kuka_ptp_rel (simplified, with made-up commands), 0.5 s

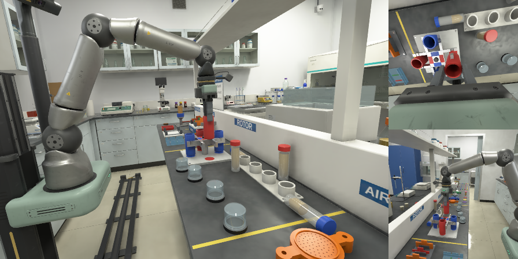R joints 3 20 0 90 0 70 -1, 559 -31 179, 1 0 -100, -5 -100 0, 41. Torso joints 446. Camera 342 -735 283, 22 96 -20, 97 -23 -5

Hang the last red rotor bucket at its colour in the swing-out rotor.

PTP_REL {A1 0.03, A2 0.63, A3 0.11, A4 1.32, A5 -0.06, A6 -1.95, A7 -0.42}
GRIP(38.5)
